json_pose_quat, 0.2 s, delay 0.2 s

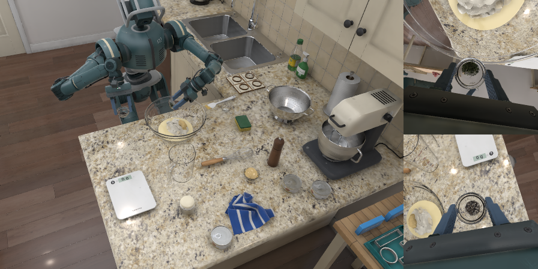R 448 -325 226, 49 -12 -86, -24 -97 1, 57. L 496 -78 199, -29 -68 -68, 92 -39 1, 57. Base. Camera 1566 -745 1240, -56 44 -70, 58 81 5
{"right": {"position": [0.448, -0.325, 0.226], "rotation": [0.034, 0.958, -0.114, 0.260], "gripper": 0.057}, "left": {"position": [0.496, -0.078, 0.199], "rotation": [0.225, 0.764, 0.503, -0.334], "gripper": 0.057}, "base": [0.000, 0.000, 0.000]}

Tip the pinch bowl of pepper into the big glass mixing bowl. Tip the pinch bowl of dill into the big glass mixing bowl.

{"right": {"position": [0.448, -0.326, 0.226], "gripper": 0.048}, "left": {"position": [0.495, -0.080, 0.203], "rotation": [0.305, 0.700, 0.460, -0.454], "gripper": 0.048}}
